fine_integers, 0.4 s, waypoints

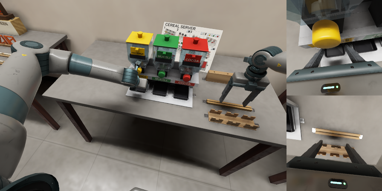R 678 -317 82, 0 0 -100, 0 -100 0, 100. L 716 190 31, 60 0 -80, -1 -100 0, 92. Base. Camera 133 19 632, 64 16 -75, 24 -97 0
67805,-31731,8183,31405,-1,13,10024,71566,18978,3127,-29782,93,-9986,9201,0,0,0

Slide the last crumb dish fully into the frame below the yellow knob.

67802,-31696,8192,31398,0,13,10024,70938,18921,4008,-29678,120,-10089,10029,48,-21,0
